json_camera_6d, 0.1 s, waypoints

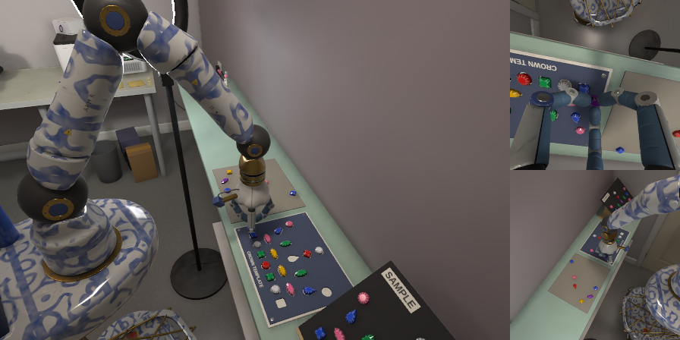R -9 140 797, -2 80 60, 1 -60 80, 13, tips 0 -15 132, 12 7 133, -12 7 133. Base. Camera 1467, 1 -80 -60
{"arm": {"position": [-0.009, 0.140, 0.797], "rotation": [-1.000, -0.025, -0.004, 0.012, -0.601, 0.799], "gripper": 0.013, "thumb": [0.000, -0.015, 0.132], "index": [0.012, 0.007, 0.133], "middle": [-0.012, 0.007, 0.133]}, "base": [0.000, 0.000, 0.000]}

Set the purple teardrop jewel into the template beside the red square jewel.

{"arm": {"position": [0.050, 0.172, 0.757], "rotation": [-0.761, -0.403, 0.509, 0.648, -0.448, 0.616], "gripper": 0.000, "thumb": [0.000, -0.013, 0.130], "index": [0.008, 0.005, 0.130], "middle": [-0.008, 0.005, 0.130]}, "base": [0.000, 0.000, 0.000]}
